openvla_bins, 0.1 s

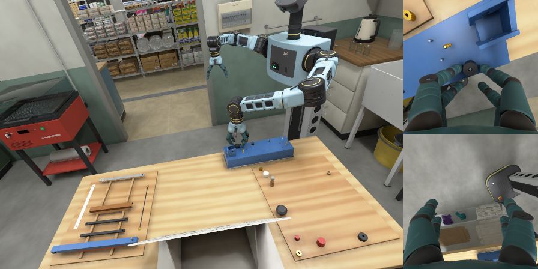R 106 -405 1405, 15 79 60, 98 -4 -18, 112, tips 19 -66 131, 19 66 131, -19 66 131, -19 -66 131. L 187 42 1059, 14 79 60, -95 -6 30, 30, tips 19 23 131, 19 -23 132, -19 -22 131, -19 22 131. Base. Camera 770, -14 -79 -60

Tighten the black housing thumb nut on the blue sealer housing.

128 128 128 128 128 128 255 128 128 128 128 128 128 128 128 128 128 128 128 128 128 128 128 127 128 69 128 128 128 128 128 128 128 128 128 128 128 128 128 128 128
